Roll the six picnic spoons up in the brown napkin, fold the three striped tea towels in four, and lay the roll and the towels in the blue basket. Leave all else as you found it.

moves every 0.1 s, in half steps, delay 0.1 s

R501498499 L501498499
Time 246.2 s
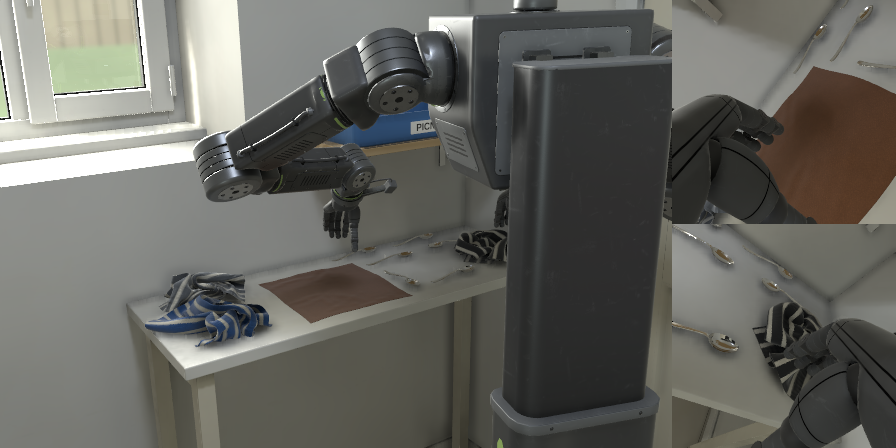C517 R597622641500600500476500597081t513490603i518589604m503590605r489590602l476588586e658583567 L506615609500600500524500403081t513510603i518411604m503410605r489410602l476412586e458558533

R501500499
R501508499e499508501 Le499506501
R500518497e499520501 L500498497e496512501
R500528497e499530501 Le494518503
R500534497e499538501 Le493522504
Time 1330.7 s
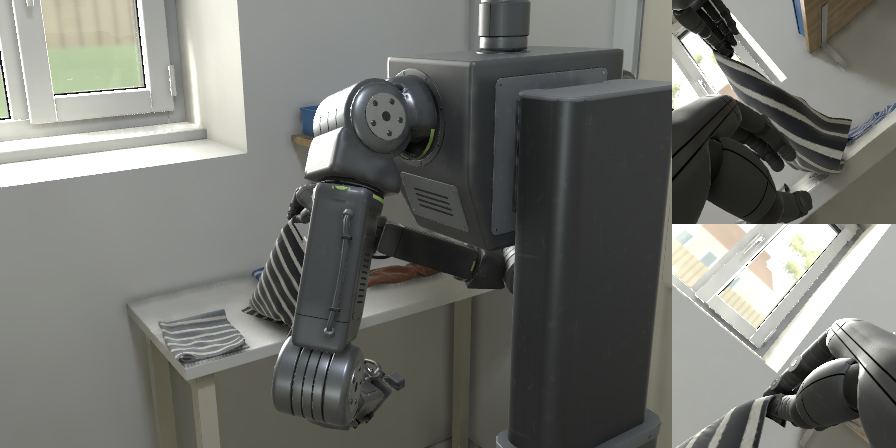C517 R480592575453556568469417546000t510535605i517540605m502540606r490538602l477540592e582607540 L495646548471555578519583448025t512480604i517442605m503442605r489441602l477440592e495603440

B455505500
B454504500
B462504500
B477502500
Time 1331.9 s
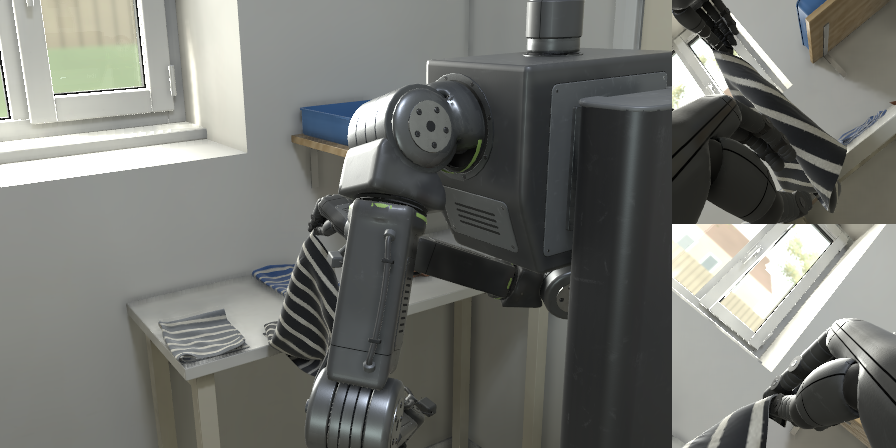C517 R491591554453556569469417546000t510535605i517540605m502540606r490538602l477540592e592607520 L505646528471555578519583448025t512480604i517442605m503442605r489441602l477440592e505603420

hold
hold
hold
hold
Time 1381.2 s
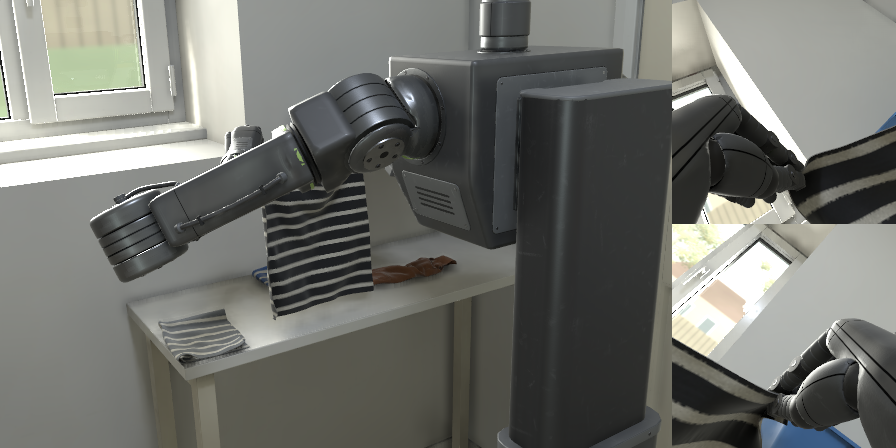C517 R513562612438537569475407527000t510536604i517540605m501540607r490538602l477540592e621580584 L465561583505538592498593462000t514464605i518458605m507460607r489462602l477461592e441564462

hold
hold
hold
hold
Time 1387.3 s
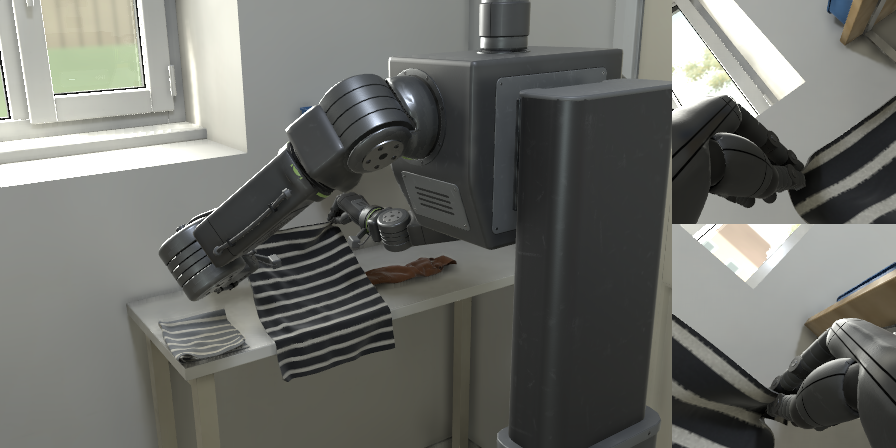C517 R498611639450555567467416543000t510536604i517540605m501540607r490538602l477540592e598589579 L448611608485554583509584447000t514464605i518458606m506461606r489462602l477461592e454581489

hold
hold
R494500508 L496500507
R488502519 L490502518497500500500
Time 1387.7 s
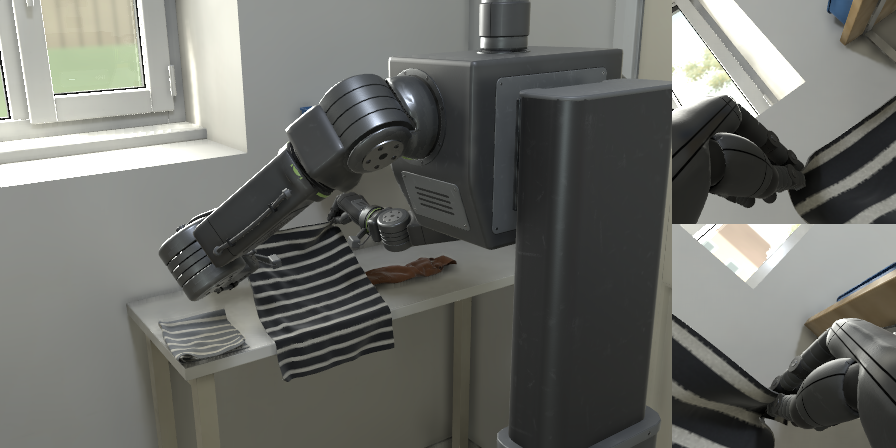C517 R498611639450555567467416543000t510536604i517540605m501540607r490538602l477540592e598589579 L448611608485554583509584447000t514464605i518458606m506461606r489462602l477461592e454581489

R484504526499498501500 L484504526
R484504529 L484504529497500500500
R484504529497498500500 L482504528
R484502529 L482502528497500500500
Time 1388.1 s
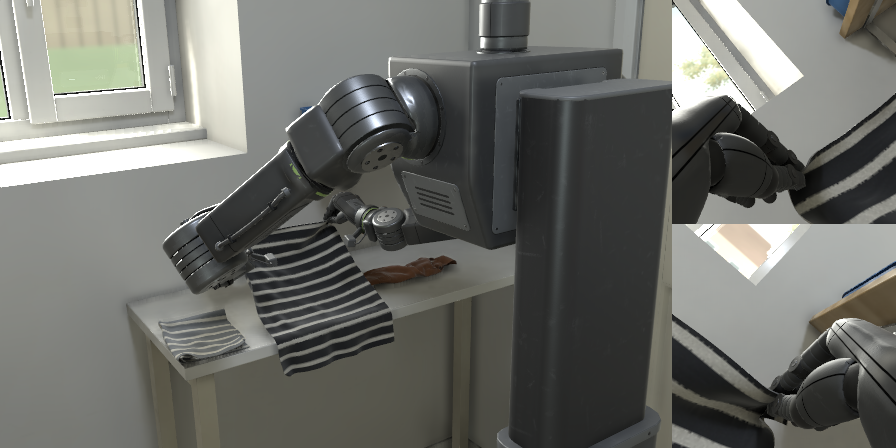C517 R495612643449555566467416544000t510536604i517540605m501540607r490538602l477540592e594588580 L446612612486555582509584446000t514463605i518458606m506461606r489462602l477461592e455580494

R484502529499498499500 L484504526
R484504526 L484502526
R490502518 L490502518
hold
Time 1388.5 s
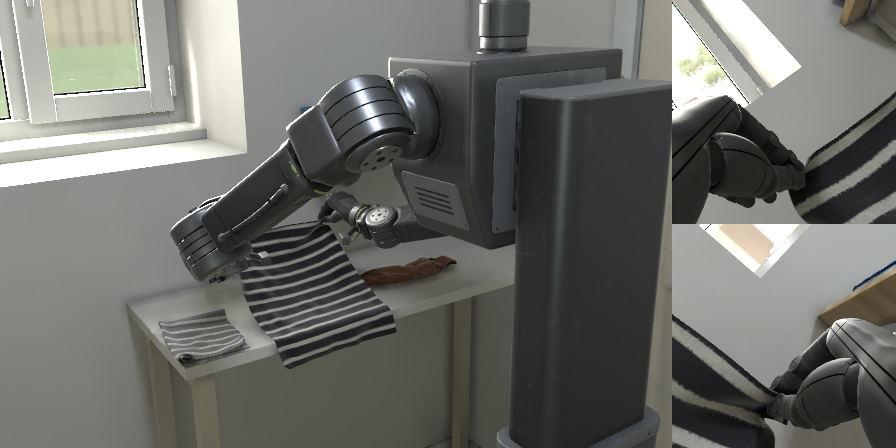C517 R492613648449556565466417544000t510536604i517540605m501540607r490538602l477540592e589587581 L442613617486556582509583445000t514463605i518458606m506460606r489462602l477461592e456578501

hold
hold
hold
hold
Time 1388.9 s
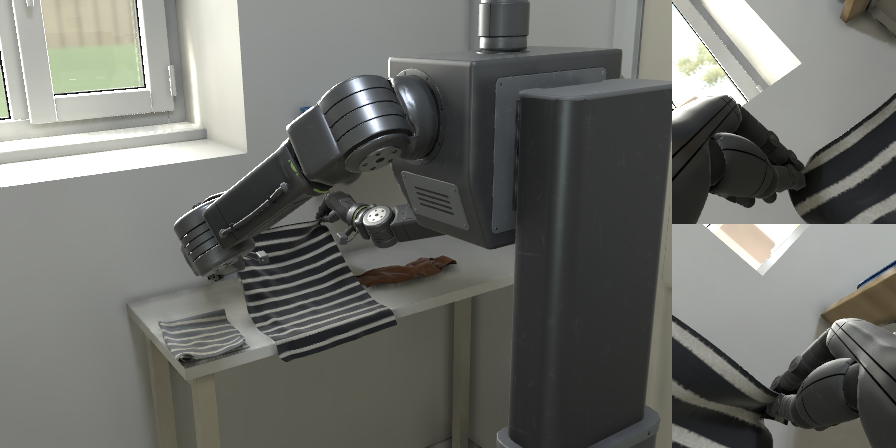C517 R491614649449556565466417544000t510536604i517540605m501540607r490538602l477540592e587586581 L441614618486556582509583445000t514463605i518458606m506460606r489462602l477461592e456578502

hold
hold
hold
hold
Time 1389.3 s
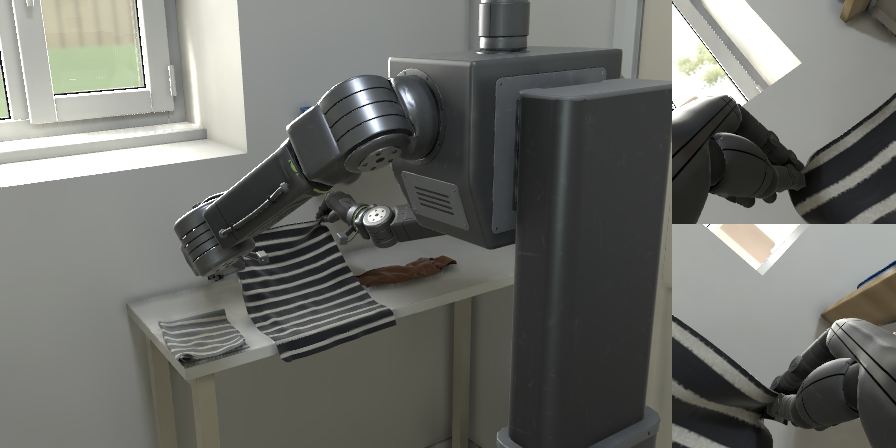C517 R491614649449556565466417544000t510536604i517540605m501540607r490538602l477540592e587586581 L441614618486556582509583445000t514463605i518458606m506460606r489462602l477461592e456578502

hold
hold
hold
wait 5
R497498508 L496498507500498500500
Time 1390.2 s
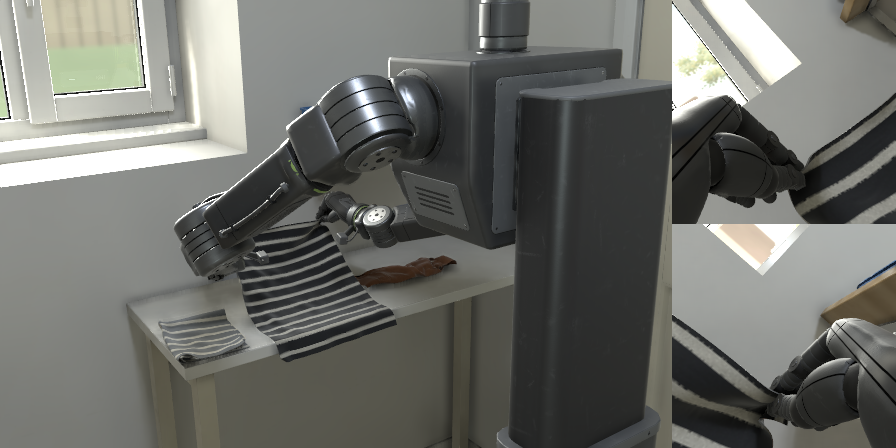C517 R491614649449556565466417544000t510536604i517540605m501540607r490538602l477540592e587586581 L441614618486556582509583445000t514463605i518458606m506460606r489462602l477461592e456578502

R490498518 L491498517
R485498525 L487498524500496500500
R485500525499500499500 L487500524
R491498517 L491498517
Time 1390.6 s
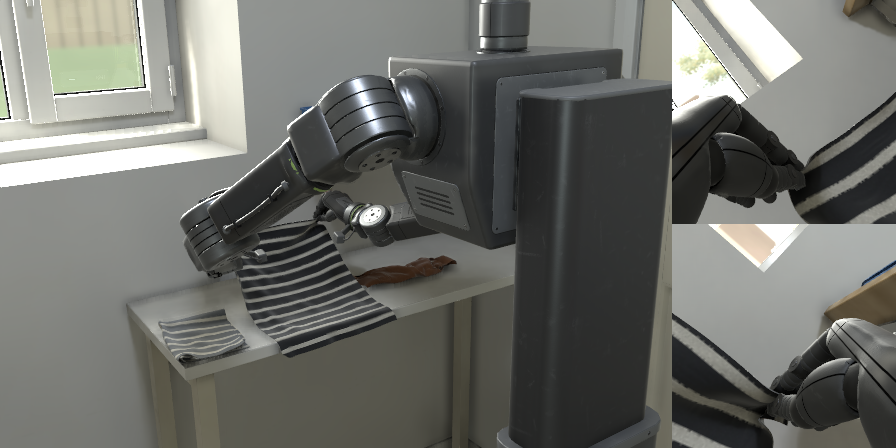C517 R489614653449556565466417544000t510536604i517540605m501540607r490538602l477540592e584585581 L440614622485556581510583445000t514463605i518458606m506461606r489462602l477461592e458577506

hold
hold
hold
hold
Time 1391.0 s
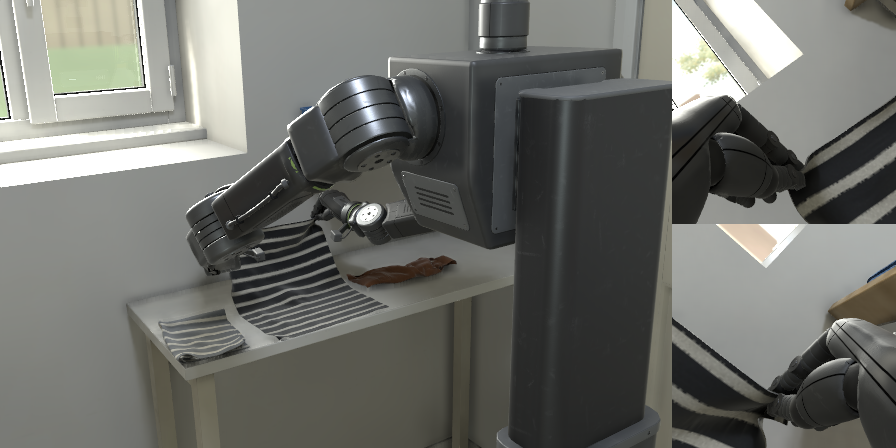C517 R488614654449556565465417544000t510536604i517540605m501540607r490538602l477540592e581583582 L438614623484556581511583445000t514463605i518458606m506461606r489462602l477461592e460576509

hold
hold
hold
hold
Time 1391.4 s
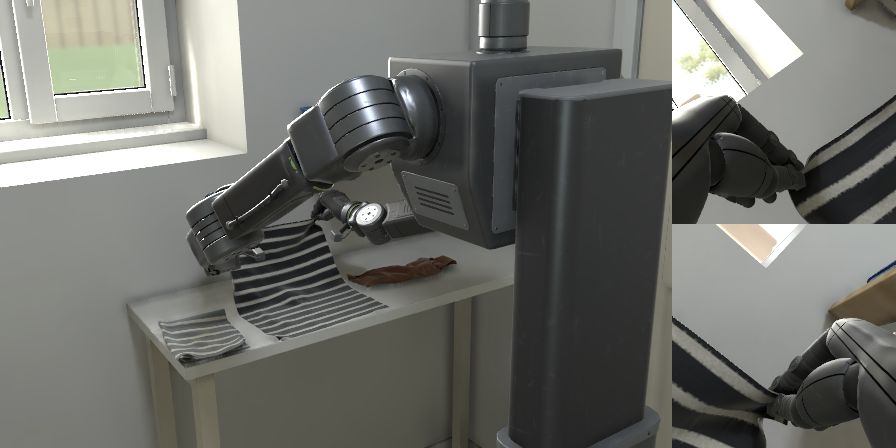C517 R488614654449556565465417544000t510536604i517540605m501540607r490538602l477540592e581583582 L438614623484556581511583445000t514463605i518458606m506461606r489462602l477461592e460576509

hold
R510498485 L510498485
R519498471e533510500 L519498471499502499500
R528498460e545514498 L528498460499504499500
R530498456 L530498456
R528498457 L531498457500504500500
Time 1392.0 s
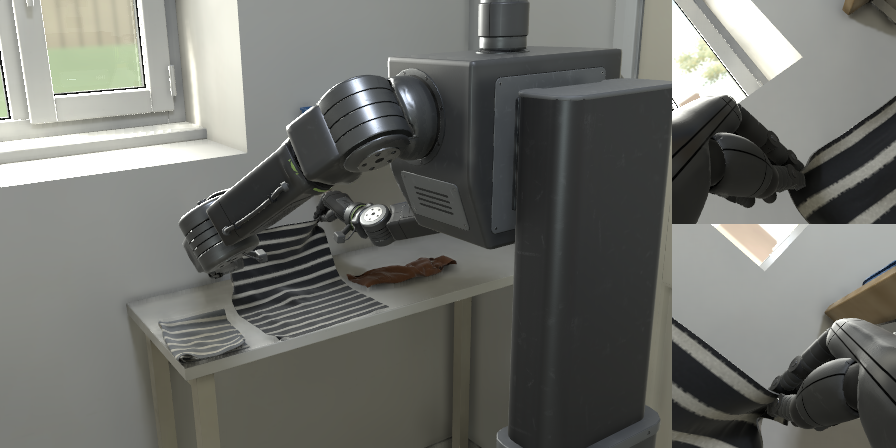C517 R490614651449556565465417544000t510536604i517540605m501540607r490538602l477540592e586585582 L441614620485557581511582444000t514463605i518458606m506461606r489462602l477461592e457577504

R528500457 L529498458500504500500
R527502458 L529498458500504500500
R527500458 L528500457499504501500
R528502460499500499500 L529502458499504499500
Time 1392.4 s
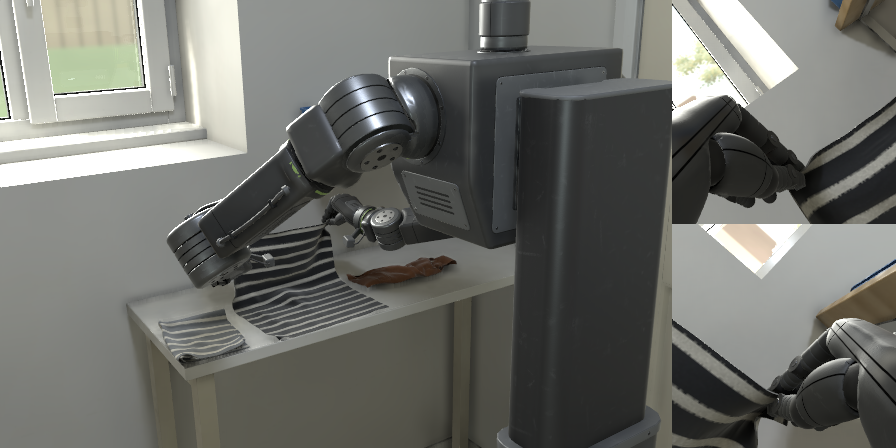C517 R495614644449556565465417544000t510536604i517540605m501540607r490538602l477540592e594588580 L445614613487557581509582444000t514463605i518458606m506460606r489462602l477461592e455580495

R528506460 L528506460499504499500
R525514463 L525512463499504499500
R522522465 L524520464499506501500
R521526467499500499500 L521526467
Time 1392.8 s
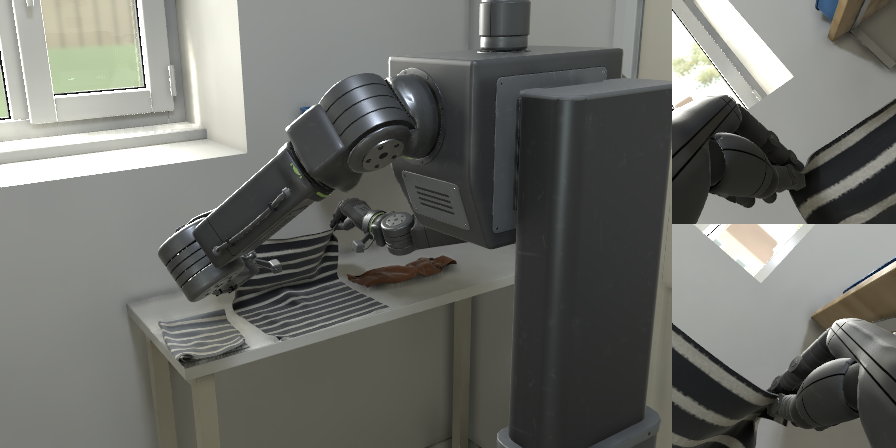C517 R500615637449557565465418545000t510536604i517540605m501540607r490538602l477540592e600590578 L450615606489558581509582443000t514464605i518458606m506460606r489462602l477461592e454582488

R519528468 L522530468497506500500
R519530468497500500500 L521530469
R519532468 L519530468497504500500
R519532468497500500500 L519532468497504500500
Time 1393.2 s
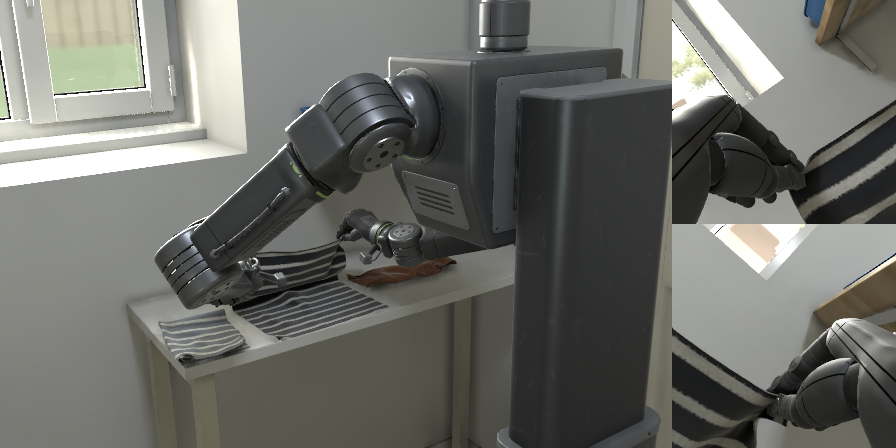C517 R503620631450558564464419546000t510536604i517540605m501540607r490538602l477540592e604592575 L454620601491559580507581442000t514464605i518458606m506460606r489462602l477461592e453583484

R519532468e513506490 L519530468497506500500
R521532469499500499500 L521530469
R521532469499500499500 L521532469499506499500
R521532469 L521532469
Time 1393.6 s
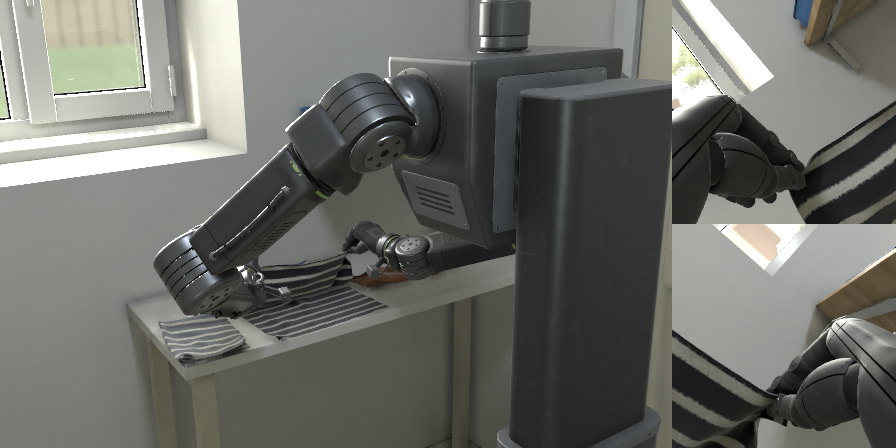C517 R506626626450559563464419547000t510536604i517540605m501540607r490538602l477540592e606594573 L457626595493560580505580440000t514463605i518458606m507460606r489462602l477461592e453584481

R519532468499500499500 L519530468497504500500
R519532468 L519532468497504500500
R518532469497500497500 L519530468497506500500
R519532468 L519530468
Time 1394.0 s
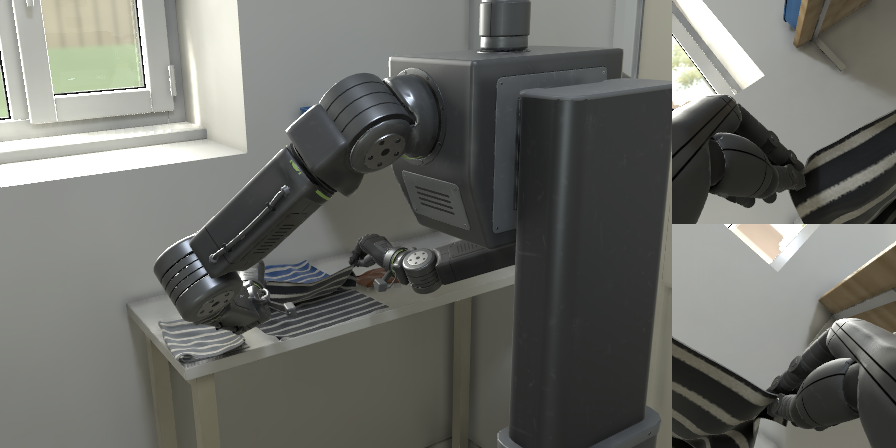C517 R509632621451560563463420547000t510536604i517540605m501540607r490538602l477540592e609596570 L460632590495561579504579439000t514464605i518458606m507460607r489462602l477461592e454585479

R521532469 L521530469497504500500
R521530469499500499500 L519532468497504500500
R521530469496500498500 L519532468494506500500
R519530468494500497500 L519530468494506500500
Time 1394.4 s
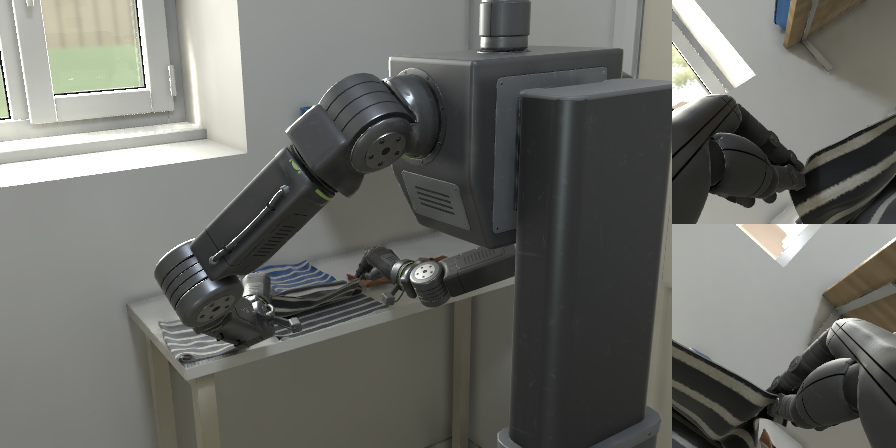C517 R513638616451561562462421548000t510536604i517540605m501540607r490538602l477540592e611597568 L463637585497562579503579438000t514464605i518458606m507460607r489462602l477461592e455586476

R518530469494500497500 L519528471494506500500
R513520479497500497500 L513518479
L509510489
L504502496
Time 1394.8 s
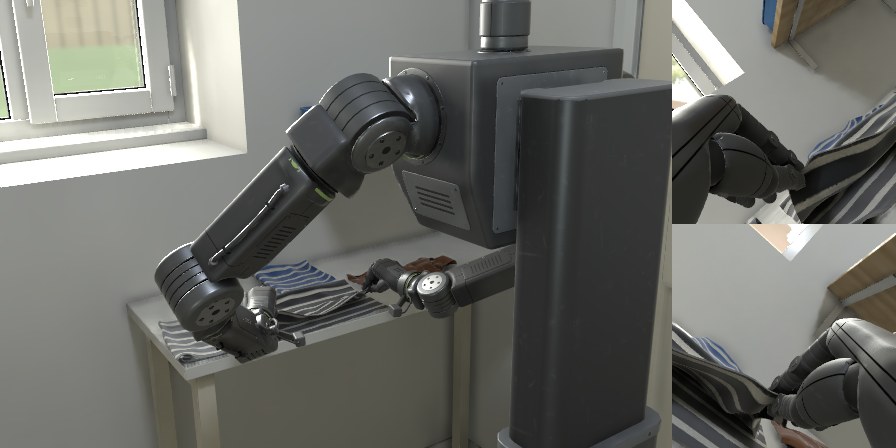C517 R516643611452564560461423550000t510536604i517540605m501540607r490538602l477540592e613599565 L466642580500564577501577436000t514463605i518458606m507460607r489462602l477461592e455586475

R501500499
L501498499
hold
hold
hold
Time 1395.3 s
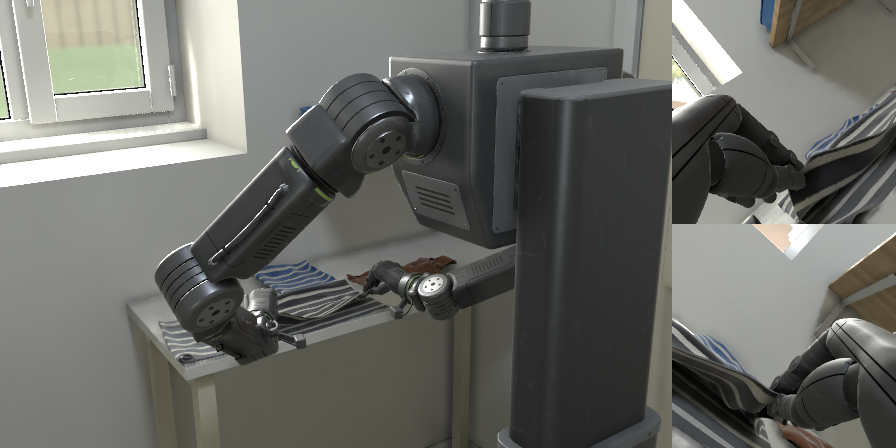C517 R516643611453564560461423550000t510536604i517540605m501540607r490538602l477540592e613599565 L467643580500564576501576436000t514463605i518458606m507460607r489462602l477461592e455586474

R501498499
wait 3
R503506500499500499500 L503506500499500501500
R506514503496500496500 L507514502496500501500
R507518504493500496500 L508520503493500501500
R508520506493500496500 L508522503493500501500
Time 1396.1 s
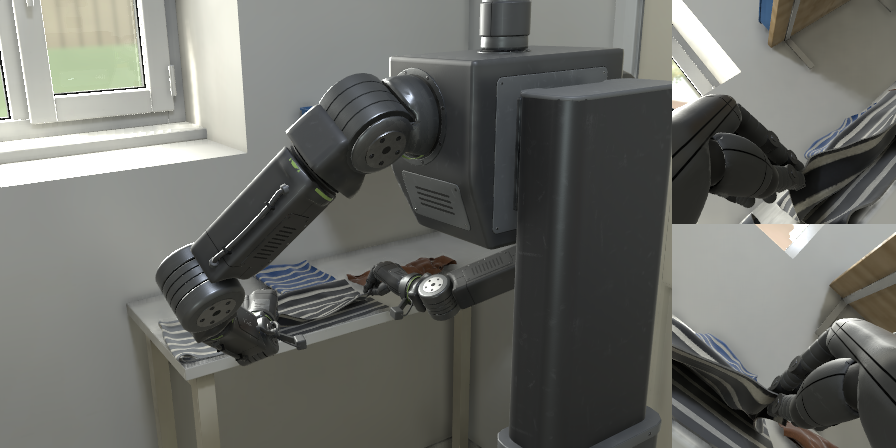C517 R516644611453565560460424551000t510536604i517540605m501540607r490538602l477540592e613599565 L467644580500565576500576435000t514463605i518458606m507460607r489462602l477461592e455586475

R507520504493500496500 L507522502491500503500
R507520504493500496500 L508520503493500501500
L506514500494500500500
L503506500
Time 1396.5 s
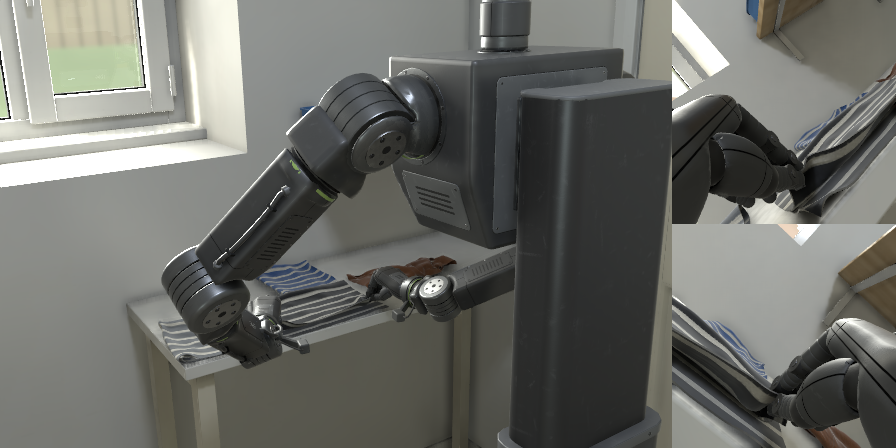C517 R517648612455569557458427554000t510536604i517540605m501540607r490538602l477540592e612599565 L468648580499569573500573431000t514463605i518458606m507460607r489462602l477461592e457588477

hold
R501500499
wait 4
L500500500
hold
hold
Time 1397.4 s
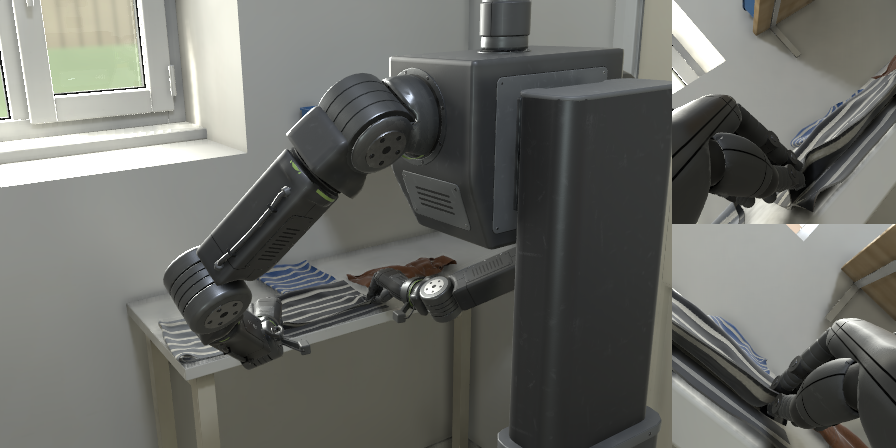C517 R518649612456570556457428555000t510536604i517540605m501540607r490538602l477540592e612599565 L468649581500569572500572431000t514463605i518458606m507460607r489462602l477461592e457588477

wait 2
R500500500
hold
R501502499 L501500499
R501502499
R501504499
hold
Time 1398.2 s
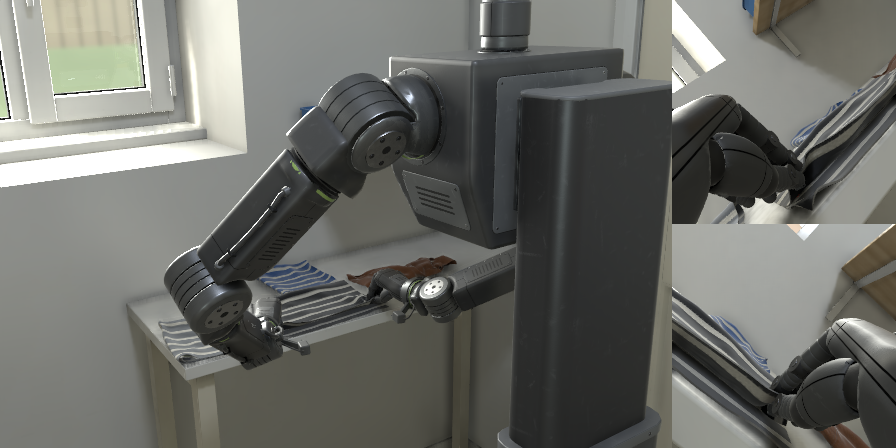C517 R518649612455570556457428555000t510536604i517540605m501540607r490538602l477540592e612599565 L468649581500569572500572431000t514463605i518458606m507460607r489462602l477461592e457588477

R501502499 L501500499
R501502499
hold
R501504499
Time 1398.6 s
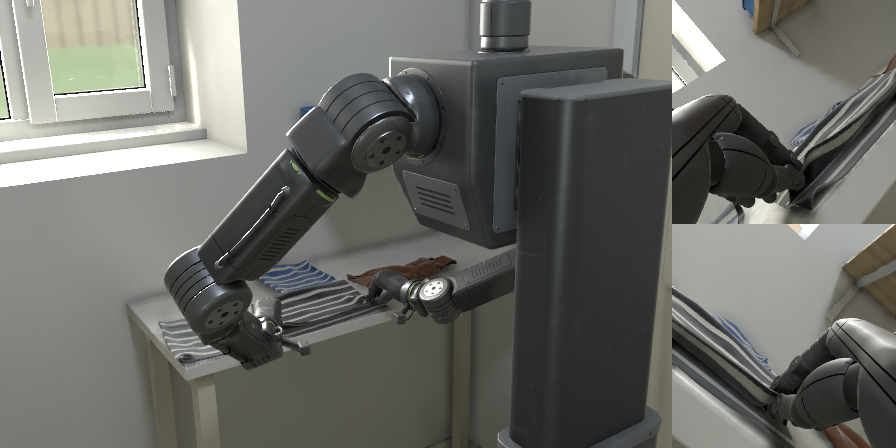C517 R517650612455569556457428555000t510536604i517540605m501540607r490538602l477540592e612599565 L468649581500569572500572431000t514463605i518458606m507460607r489462602l477461592e457588477

hold
hold
R501502499 L501500499
hold
R504502496 L503500497
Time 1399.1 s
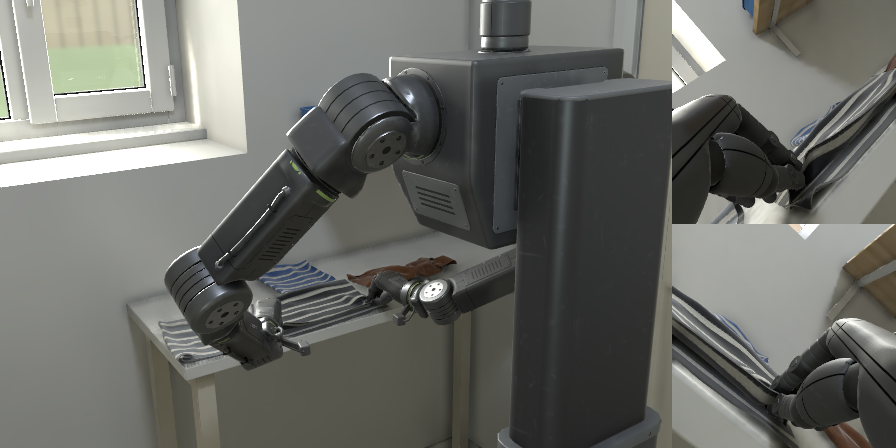C517 R517650612455569557457428555000t510536604i517540605m501540607r490538602l477540592e612599565 L468650581500569572500572431000t514463605i518458606m507460607r489462602l477461592e457588477

R506500492 L504500493
R507500490 L506500489
R507500487 L507500487
R507502487 L506498489
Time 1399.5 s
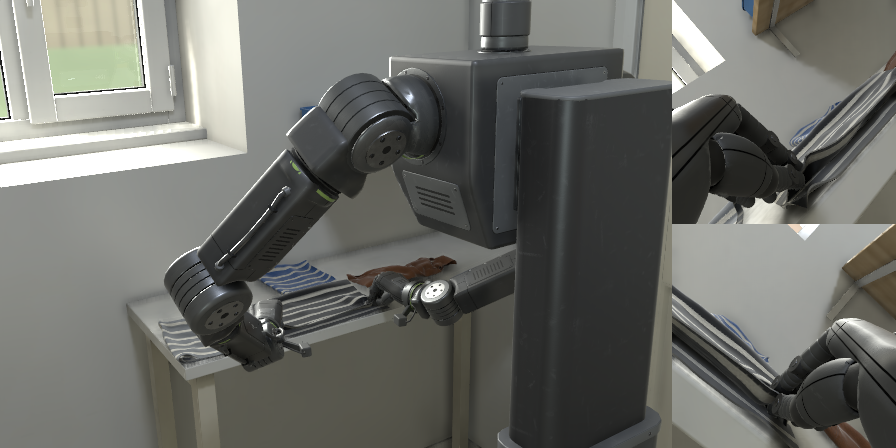C517 R518651611455569556457428555000t510536604i517540605m501541607r490538602l477540592e612599564 L469650580500569572500572431000t514463605i518458606m507460607r489462602l477461592e457588477

R507502487 L507500490
R507502487 L507500490
R507500487 L507500490
R510502488 L506500489
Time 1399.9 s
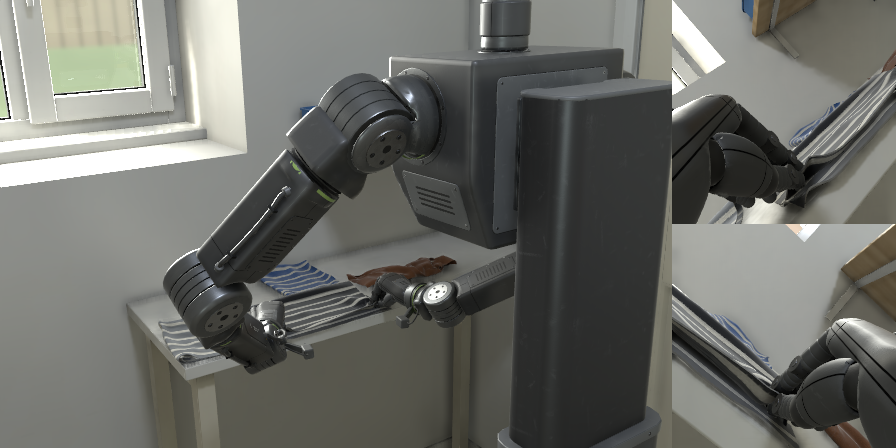C517 R519651609455569556457428555000t510536604i517540605m501541607r490538602l477540592e613599563 L470650578500569572500572431000t514463605i518458606m507460607r489462602l477461592e457588475

R510502488 L507500487
R509502489 L507500487
R507500487 L509500489
R507500487 L507500490
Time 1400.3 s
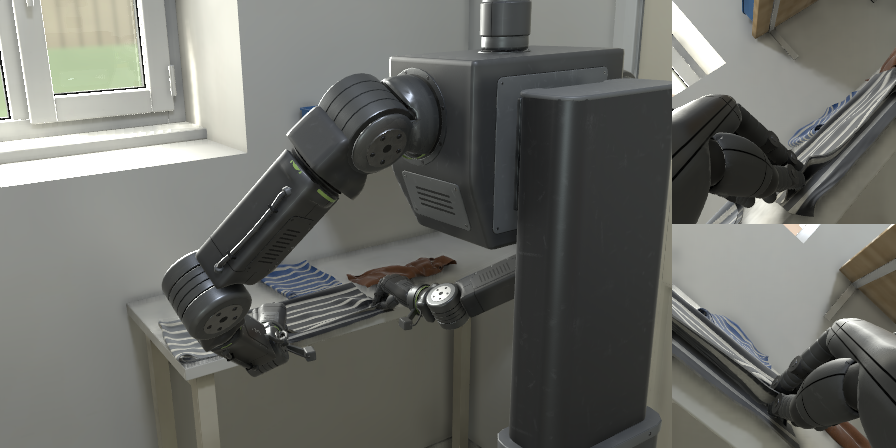C517 R520651607455569557457428555000t510536604i517540605m501541607r490538602l477540592e615599563 L471650576500569572500572431000t514463605i518458606m507460607r489462602l477461592e457588474

R507502487 L507500490
R509502489 L507500490
R509502489 L507500490
L506500492
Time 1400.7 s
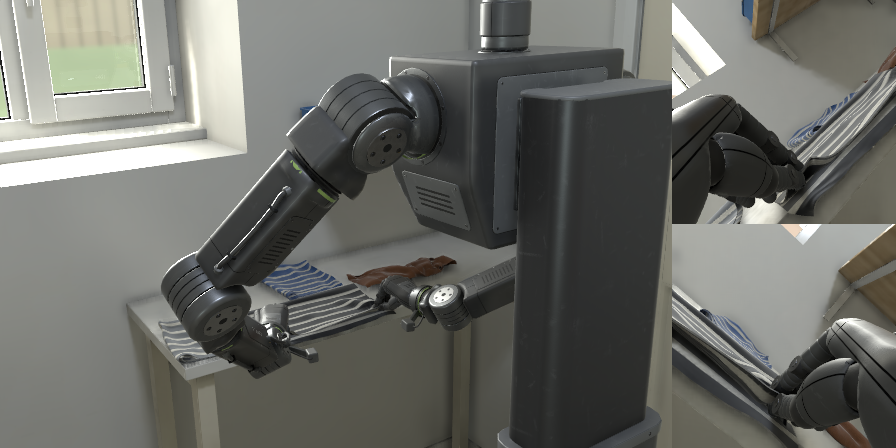C517 R521651605455570556457428555000t510536604i517540605m501541607r490538602l477540592e616600562 L472650575500569572500572431000t514463605i518458606m507460607r489462602l477461592e457589472

L503500494
R503502497
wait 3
R504496496501500499500 L503496497
R507492493503500500500 L504492493501502501500
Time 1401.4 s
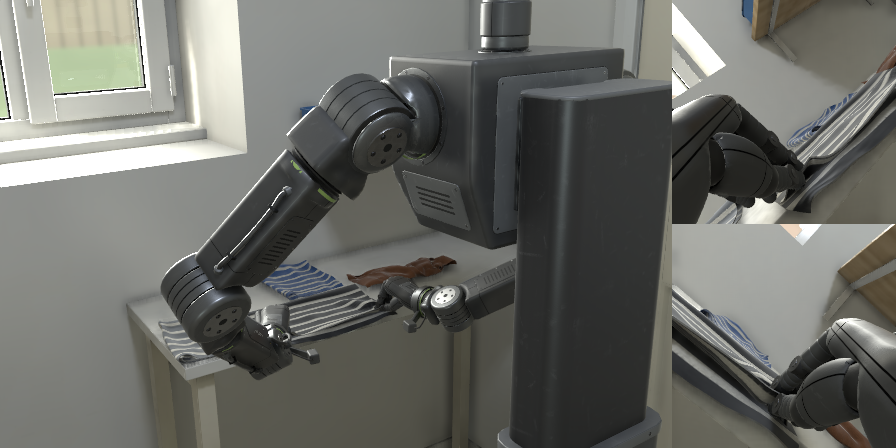C517 R522651605455569556457428555000t510536604i517540605m501541607r490538602l477540592e617600561 L473650574500569572500572431000t514463605i518458606m507460607r489462602l477461592e457589472

R509492489 L507492490503502500500
R510494488503502503500 L509494489
R510496485503502503500 L510496488504500499500
R512498486504500504500 L509498486506500500500
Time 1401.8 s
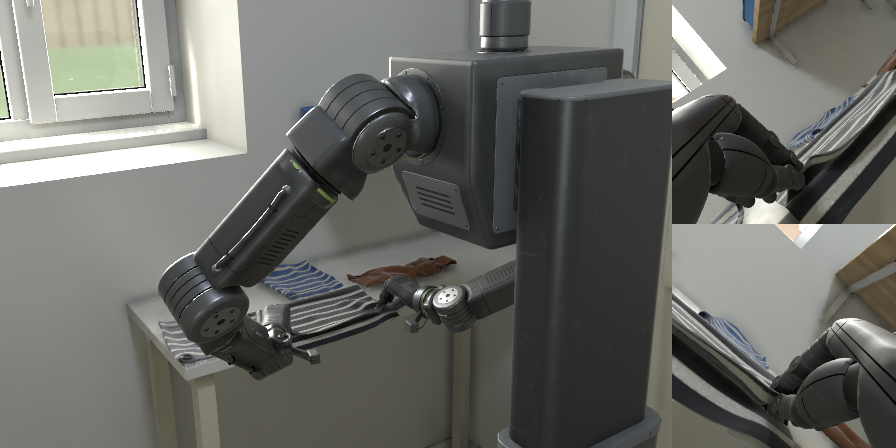C517 R523650603455569557457427554000t510536604i517540605m501541607r490538602l477540592e618600561 L473649573500569573499573431000t514463605i518458606m507460607r489462602l477461592e457588470

R507498490
hold
hold
hold
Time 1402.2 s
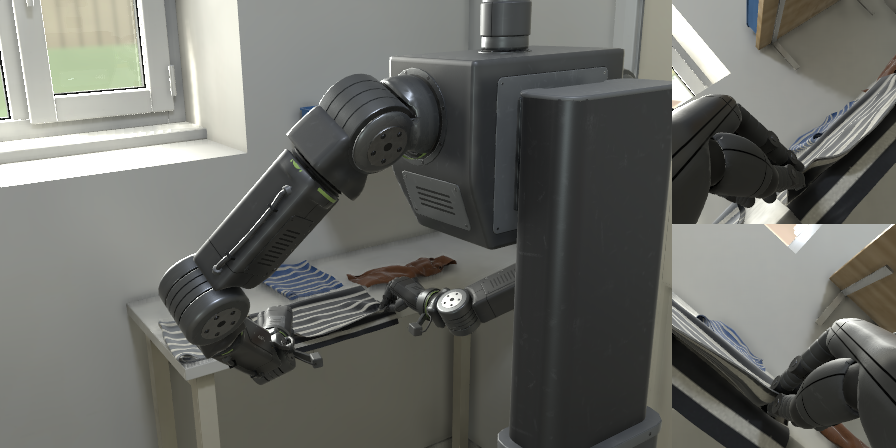C517 R524650602454567559459426553000t510536604i517540605m501541607r490538602l477540592e619600560 L474649571500567574499574433000t514463605i518458606m507460607r489462602l477461592e457588470

L501498499
hold
hold
R500498500t505521491i499488494m503492495 L503498500t501478490i498513494l500499500
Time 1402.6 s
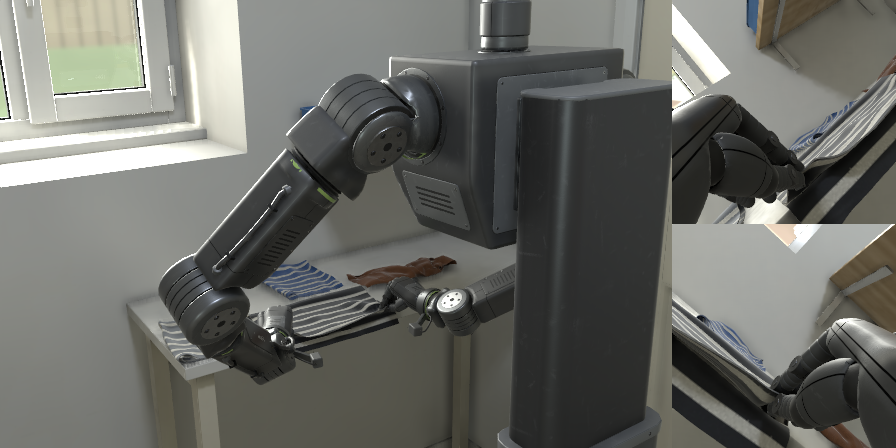C517 R524650602454567559459426553000t510536604i517540605m501541607r490538602l477540592e619600560 L474649571500567574499574433000t514463605i518458606m507460607r489462602l477461592e457588470

R499496501t504515494i499492496m502494496r499502500l499502500 L501496501t501485493i498509496m497505496r500498500l500498500
R500494503t503501499i500503500m501505499r499509501l499507500 L503494503t499499498i500499499m497497498r499490501l500492500
R500494503t502498500m500502498r500506500l501503499 L501492501t499500499i500499500m498497499r500495500l500496500
R500494503t503491500i501508500m500508499r500508500l500510501 L501492501t500507500i501494500m500491500r500492500l500493500
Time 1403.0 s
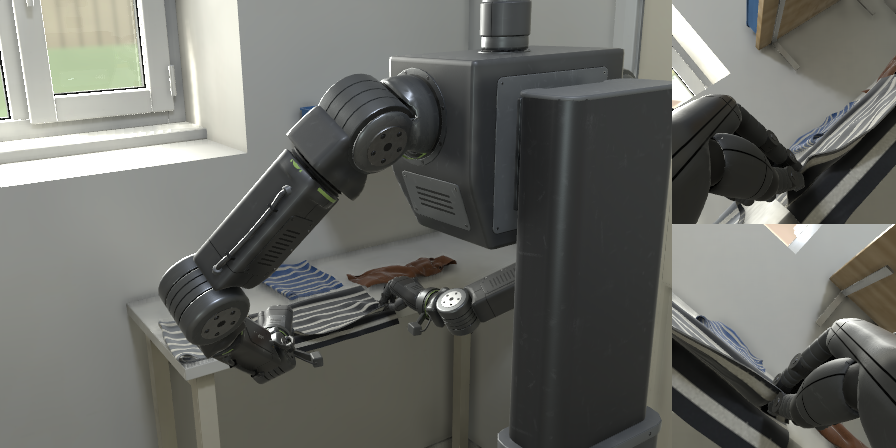C517 R524649602454567559459426553000t510537604i517542605m503542607r489541603l477542592e619600560 L474649571500567574499574433000t513464605i517457606m504459606r489459603l477458592e457588470

R497494503t504494501i501504500m501502498r500502499l500504500 L501494501t500504500i500497500m500495500r501498499l500497500
R497492503t504490501i500509500m501508499r500507500l499508500 L501494504t500509500i500492499m500491500r501493500l500492500
Rt501492500i500508500m500507500r500508500l500507500 L501494504500498500500t500509500i500492500m500492500r501492500l499491500
R500496503t499494500 Lt500507500m500494500l500492500
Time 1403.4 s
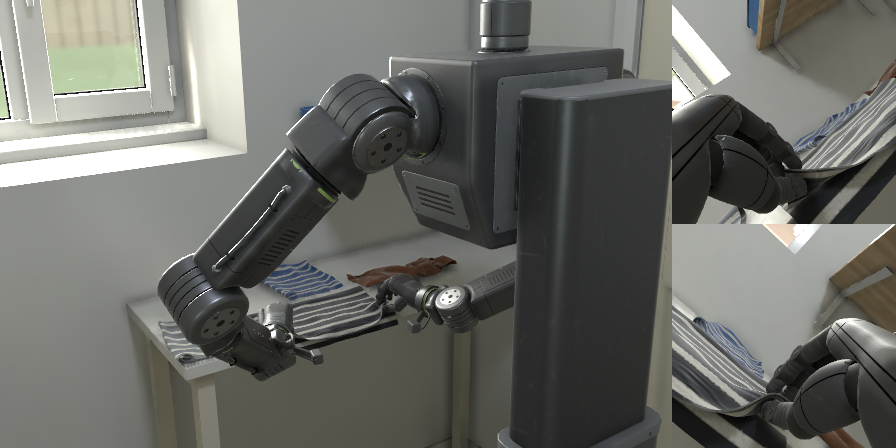C517 R523648603454567559459426553006t513530604i518549605m504549605r489548602l477549592e619600561 L474648572500567574499574433006t513470604i518452605m503451605r489452602l477451592e457588470

Ri500503500l500505500 Lt500503500i500497500r500496500
R501498499
hold
hold
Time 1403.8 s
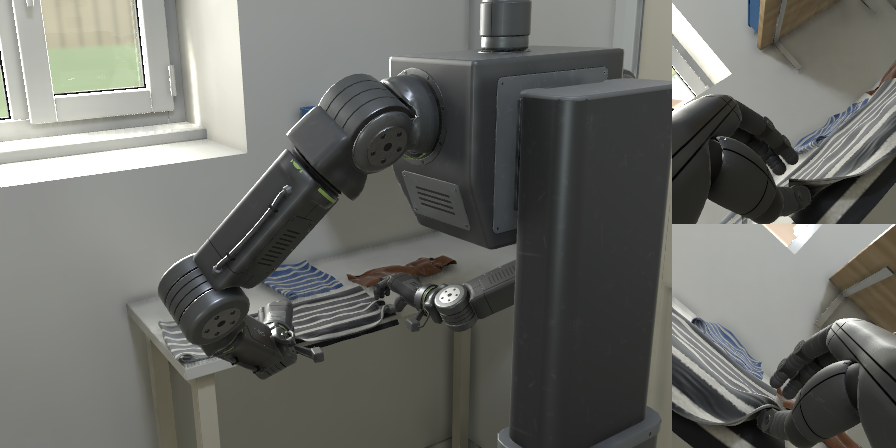C517 R523648603454567559459426553018t513524604i518555605m503555605r489555602l477557592e619599561 L474647573500567574500574433018t513476605i518445605m503445605r490445602l477443592e457588469

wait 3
R506498492 L500498489
R513498485 L502498479
R518498478 L502498470
R518498475 L501498469
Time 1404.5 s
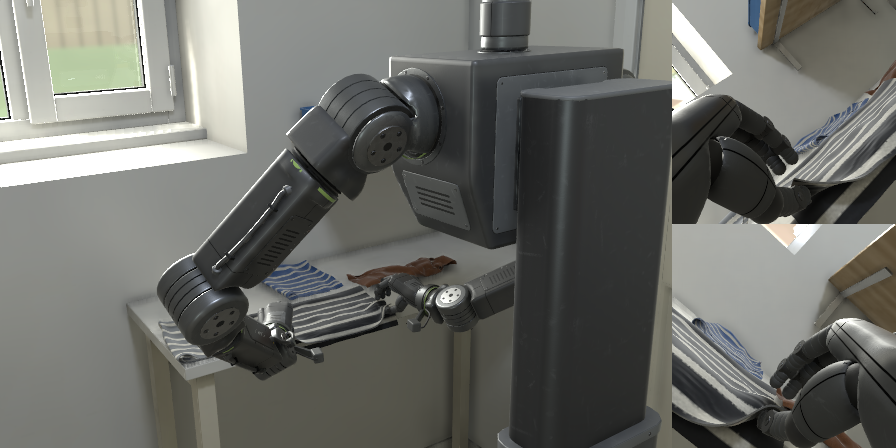C517 R524648602454567559459426553019t512524604i518555605m503555605r489555602l477557592e620599560 L474647571500567574500574433018t513476605i518445605m503445605r490445602l477443592e457588468

R518500475 L501498469
R518498475 L499500470500502500500
R519500476 L501500469
R519498476 L501498469
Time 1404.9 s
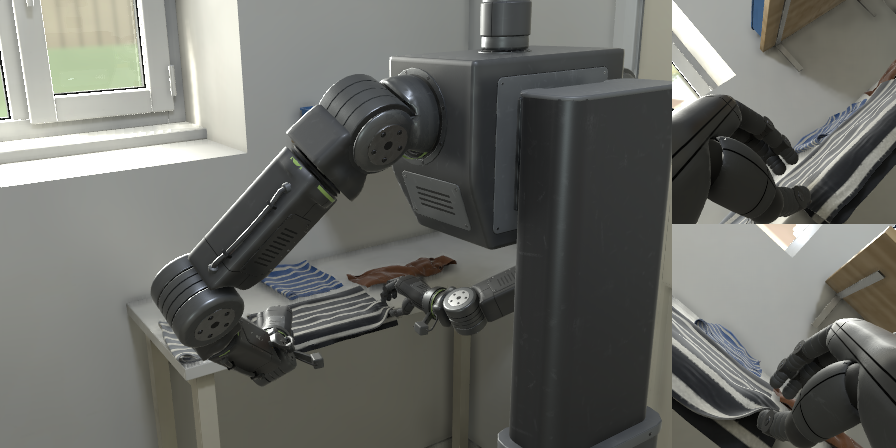C517 R527648598454567559459426553019t512524604i518555605m503555605r489555602l477557592e623599559 L474647566500567574500574433018t513476605i518445605m503445605r490445602l477443592e456587465

R519498476 L501498469
R518498478 L501498472
R512500483 L501500480
hold
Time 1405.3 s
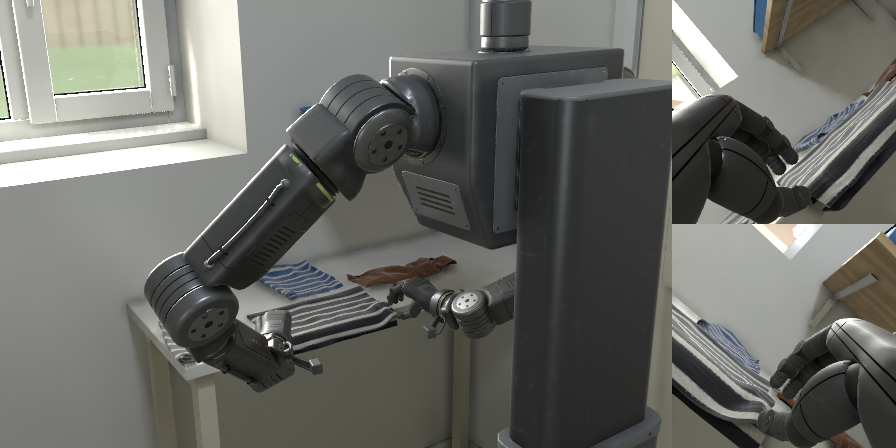C517 R530648594454567559459426553019t512524604i518555605m503555605r489555602l477557592e626599557 L474647561500567574500574433018t513476605i518445605m503445605r490445602l477443592e455585461

R503500497
hold
hold
hold
R502498487503500500500t500498500i500502500m500502500r500503500l500502500 L504476499494504500500t500501500i500499500m500499500r500498500l500499500
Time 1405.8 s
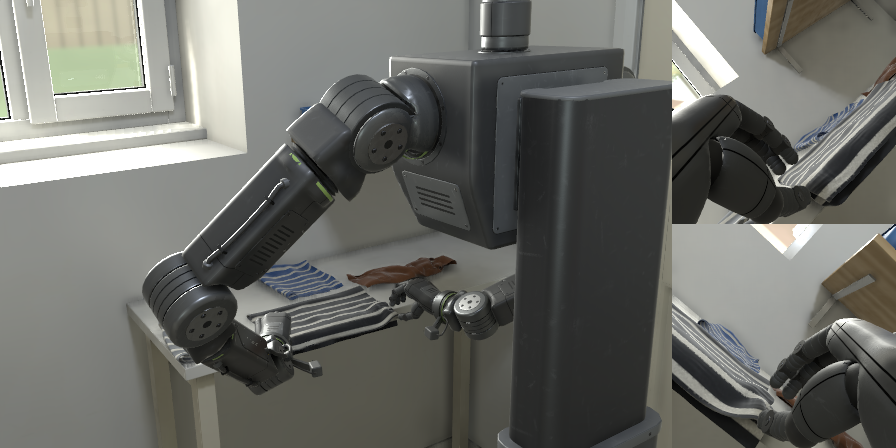C517 R531648593454567559459426553019t512524604i518555605m503555605r489555602l477557592e626599557 L474647560500567574500574433018t513476605i518445605m503445605r490445602l477443592e454585461

R501496477506498503500t500497500i500503500m500503500l500503500 L506452497490510498500t500502500i500497500m500497500r500497500l500497500
R499494470508498506500t500495500i500505500m500505500r500505500l500505500e499504496 L506436500486514500500
R498492472508498506500t500497500i500502500m500502500r500502500l500502500 L508434503484516501500t500503500r500498500
R494494473507498507500t500496500i500504500m500504500r500504500l500504500 L508440514483518502500t500502500m500499500l500499500
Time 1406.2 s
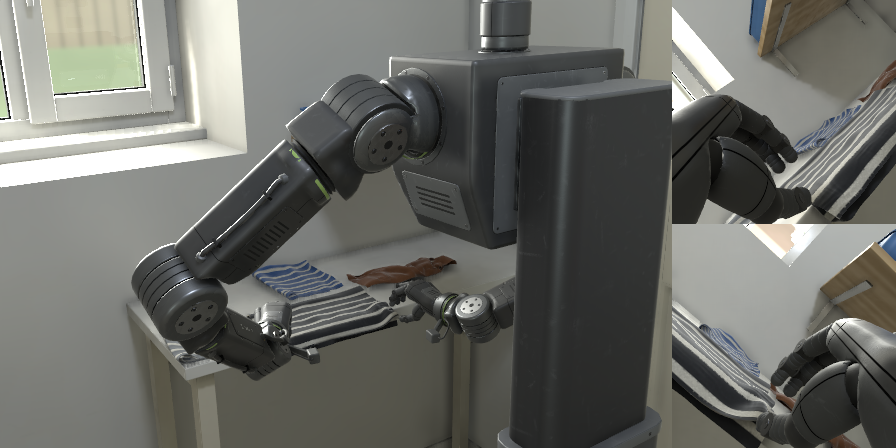C517 R531647590453565560460424550024t512521604i518558605m503558605r489558602l477560592e626599556 L475641560504571571497571430022t513478605i518443605m503443605r490443602l477441592e451580458

R489494477505498506500t500498500i500502500m500502500l500502500 L509446527480520505500t500502500i500499500m500499500r500499500l500499500
R484494477505498506500t500496500i500504500m500504500r500504500l500504500 L510452540479524506500
R479494481507498504500t500498500i500502500m500502500l500502500 L513456548477526508500t500501500i500499500m500499500r500499500l500498500
R476494481507498504500t500496500i500503500m500503500r500503500l500503500 L515458554476528506500i500499500
